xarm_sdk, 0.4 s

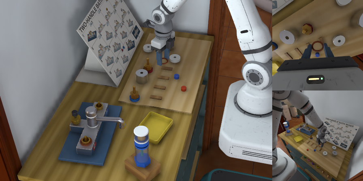R 460 -171 71, 0 0 -100, -34 -94 0, 42. Camera 106 1329 1230, 23 -72 -65, -96 -28 -3
arm.set_servo_cartesian([460.1, -170.6, 71.4, 179.8, 0.0, -20.1])
arm.set_gripper_position(325)

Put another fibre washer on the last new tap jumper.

arm.set_servo_cartesian([507.1, -82.3, 109.3, 179.9, 0.0, -20.1])
arm.set_gripper_position(279)
